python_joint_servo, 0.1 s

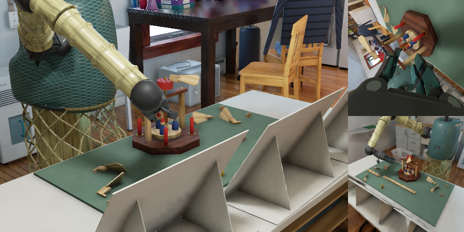R joints 126 32 17 79 12 -92 4, 743 -281 188, -50 72 -48, -40 -68 -61, 37. Torso joints 571. Base. Camera 1742 -1377 702, -61 72 -34, 77 64 -2
arm.servo_j([2.200, 0.566, 0.295, 1.377, 0.205, -1.599, 0.062])
arm.gripper.move(0.037)
torso.move(0.571)
base.move(0.000, 0.000, 0.000)

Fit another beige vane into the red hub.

arm.servo_j([2.256, 0.521, 0.174, 1.394, 0.169, -1.508, 0.219])
